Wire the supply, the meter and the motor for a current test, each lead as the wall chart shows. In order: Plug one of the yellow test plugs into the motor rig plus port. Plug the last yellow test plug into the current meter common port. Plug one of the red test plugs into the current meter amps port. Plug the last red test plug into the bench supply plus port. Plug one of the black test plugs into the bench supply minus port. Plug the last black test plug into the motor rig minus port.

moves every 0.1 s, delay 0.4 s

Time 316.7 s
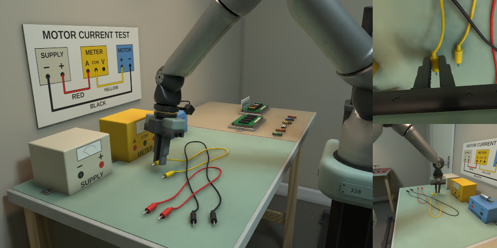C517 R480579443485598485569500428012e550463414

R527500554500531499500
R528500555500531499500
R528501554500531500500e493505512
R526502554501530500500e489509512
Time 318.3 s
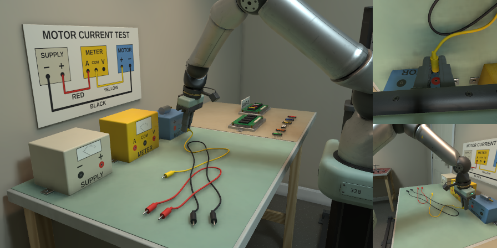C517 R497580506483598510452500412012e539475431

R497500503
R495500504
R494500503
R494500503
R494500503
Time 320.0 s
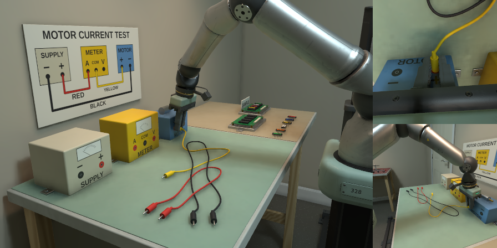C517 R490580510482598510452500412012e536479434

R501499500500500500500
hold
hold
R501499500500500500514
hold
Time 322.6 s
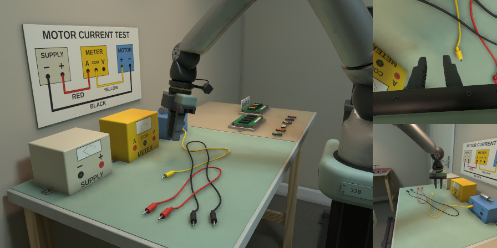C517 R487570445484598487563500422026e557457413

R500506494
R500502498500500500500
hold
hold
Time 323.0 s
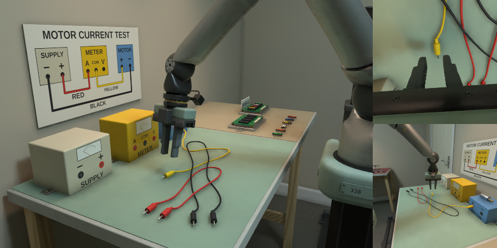C517 R486576434487598484577500437026e554460411

R500505500
R500512501
R500516501
R500517500
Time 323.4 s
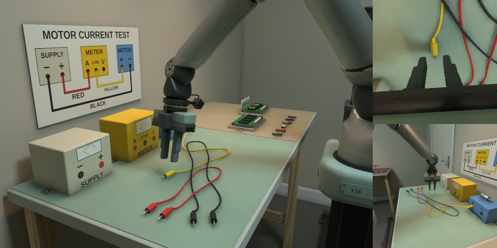C517 R486577433487598484577500437026e554460410

R500515500
R500513500
R500510500
R500507500
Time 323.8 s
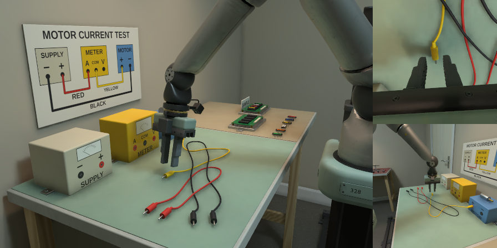C517 R486582433487598484577500437026e551463411

hold
R500501500
R500500500500500500474
hold
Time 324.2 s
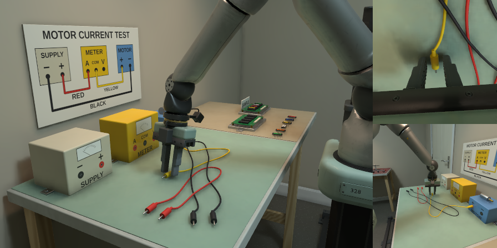C517 R486588433487598484577500437026e548465412

hold
hold
hold
hold
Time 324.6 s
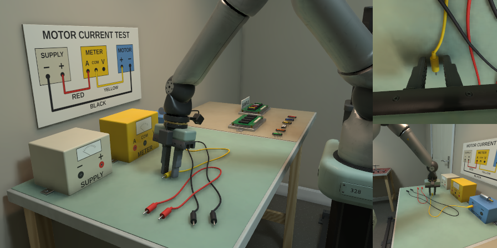C517 R486588433487598484577500437012e548465412

R500493501500501500500
R500484503500503500500
R500478505500511500500
R499476508500520500500
R499476513500526500500
R500477518500528500500
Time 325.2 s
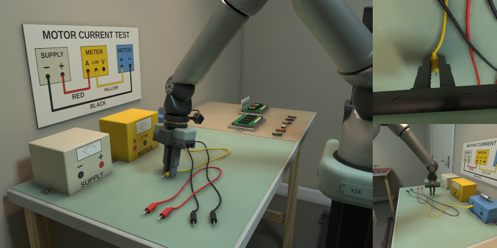C517 R486586433486598484576500436012e550463412

R500483524500529500500e505498490
R500489528500530500500
R499495530500530500500
R499499532500530500500
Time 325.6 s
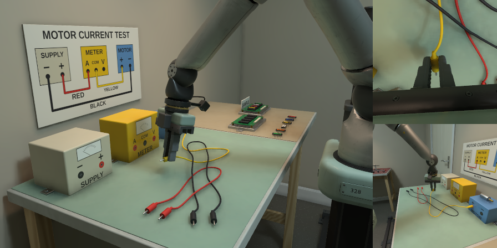C517 R486576438482598489552500415012e556459409

R496504531500530500500
R493507529500530500500
R490510524500528500500
R487512518501524500500
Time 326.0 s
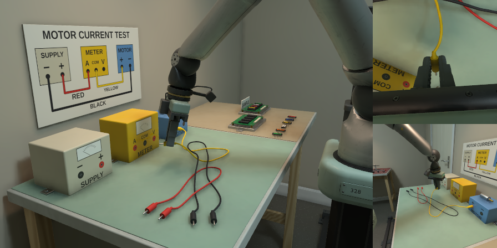C517 R486571451479598498509500400012e554461406

R484514514501518500500e479525493
R483513511500512500500e480524497
R485509509500506500500
R488504507
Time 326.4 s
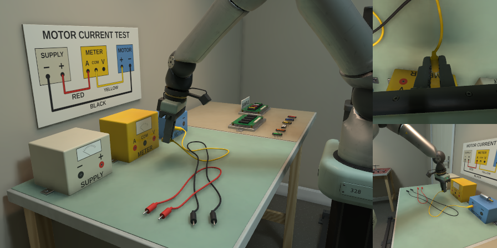C517 R482575462481598507466500406012e546470403

R494502504
R498501501500500501500
hold
hold
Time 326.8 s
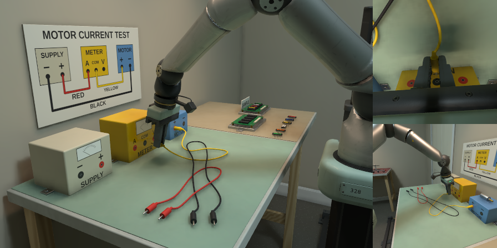C517 R475580467482598510452500412012e539478403

R497499502
R495499503
R495500504
R495500503
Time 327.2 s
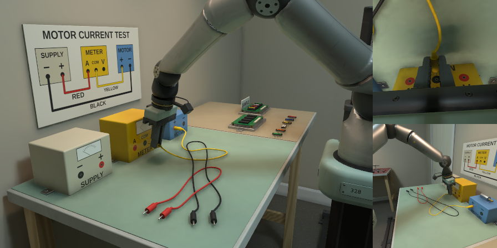C517 R474580467481598510452500412012e539478404

R494500503
R494500503
R493500504501500501500
R492499505
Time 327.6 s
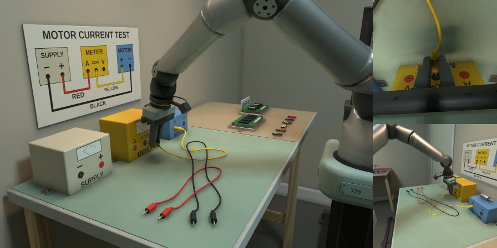C517 R472580469481598510452500412012e537479405

R491499505
R490499506
hold
R494499503
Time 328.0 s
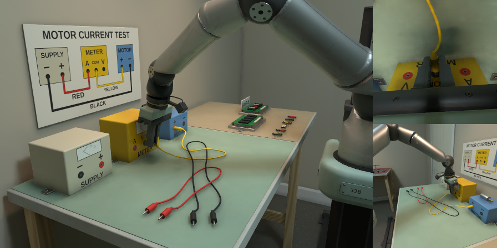C517 R470580470482598510452500412012e536481406

R494499503501500503500
hold
hold
R497499502501500502500
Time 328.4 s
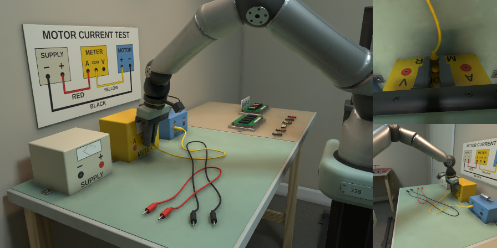C517 R469580471483598510452500412012e535482407

R500499500501500501500
R501499500
hold
hold
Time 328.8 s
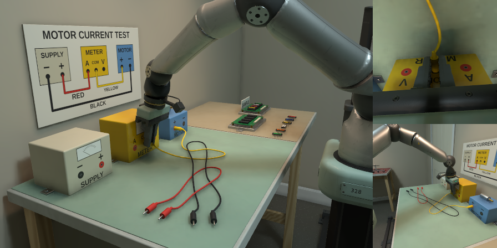C517 R469580471482598510452500412012e535482407

R500500500
hold
hold
hold
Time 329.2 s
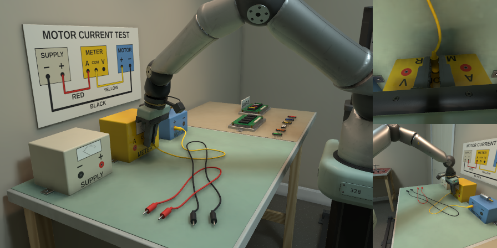C517 R469580471482598510452500412012e535481407

R500500500500500500514
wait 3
R501497499
R504489498
R508480493500498500500
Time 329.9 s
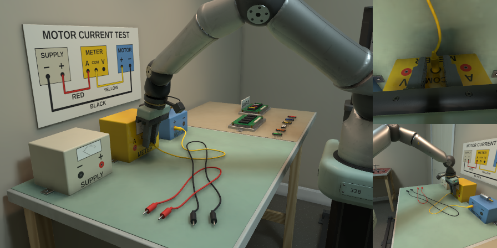C517 R469580471482598510452500412026e535481407

R511472483500492500500
R511472471500485500500
R508481460500477500500
R505491453500471499500
R503497451500469499500e518485492
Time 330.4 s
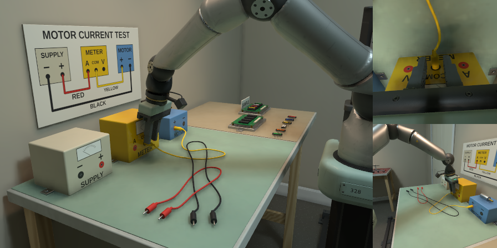C517 R471574468481598510454500411026e541475404

R502500450500469500500e515489493
R502502449500470500500
R503502450500470499500
R502502450500469499500
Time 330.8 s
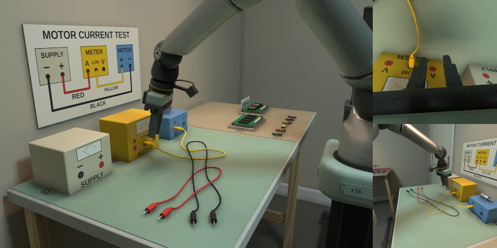C517 R474567450479598502490500401026e551465401

R502502450499469500500
R503502450499469500500
R504504452500470500500
R503508455500472500500
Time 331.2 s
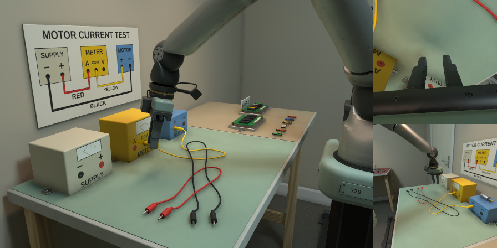C517 R476567428481598493536501407026e557461399

R503511461500476500500e497506491
R503515469500481500500
R503516475499486500500
R502513484499493500500
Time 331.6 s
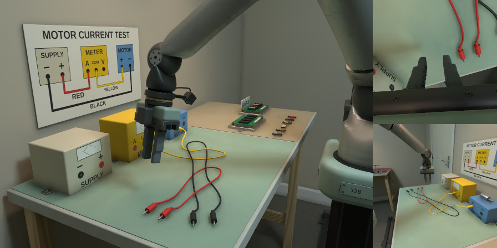C517 R478569406486598485575500433026e558461397

R501509491500498500500
R500504496
R500501499
hold
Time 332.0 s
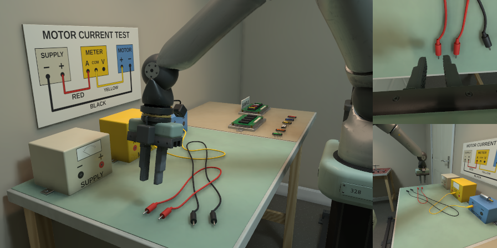C517 R479575393491598481589500455026e556464394

hold
hold
hold
R499500500
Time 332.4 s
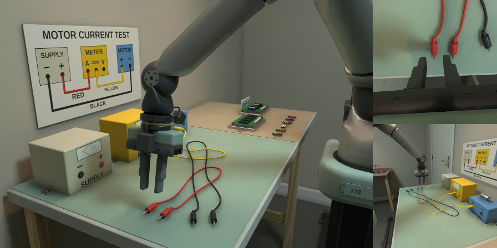C517 R479577392491598481590500456026e556464394

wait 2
R500506500500502500500
R500512500500504500500
R500516500500505500500
R500517501500505500500
R500516500
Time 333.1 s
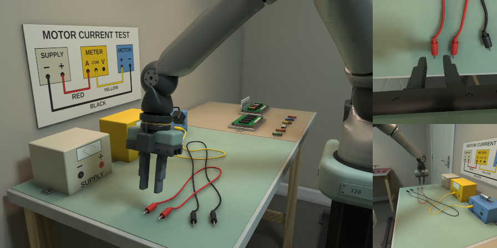C517 R479577392490598481589500455026e555465393

R500513500
R500510501
R500507501
hold
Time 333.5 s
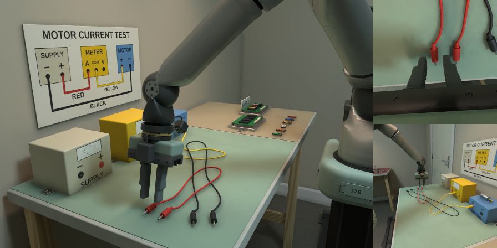C517 R479584392489598482586500449026e552468393

R500501499
R500500500500500500474
R500500500
hold
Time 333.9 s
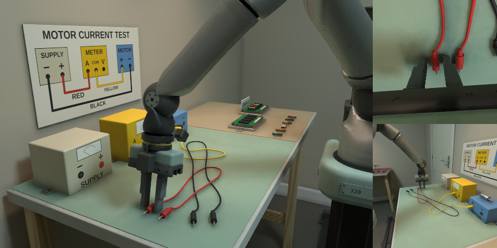C517 R479588392489598482586500449026e551469393

hold
hold
hold
R500493501
